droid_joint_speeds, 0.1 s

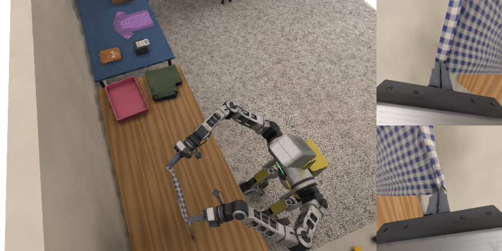R joints 125 29 -95 64 -89 52 -60, 664 -141 1287, 86 30 -42, 44 2 90, 2. L joints 125 28 -91 67 -98 58 -51, 653 128 1296, 88 -23 -42, -43 -1 -90, 2. Torso joints 345. Base. Camera 682 345 2393, -13 -51 -85, -94 33 -5

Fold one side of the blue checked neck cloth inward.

[-0.21, -0.29, -0.03, -0.52, -0.18, -0.35, -0.13, 1.00, -0.19, -0.30, -0.07, -0.53, -0.24, -0.35, -0.11, 1.00, 0.000, 0.000, 0.000, 0.00]
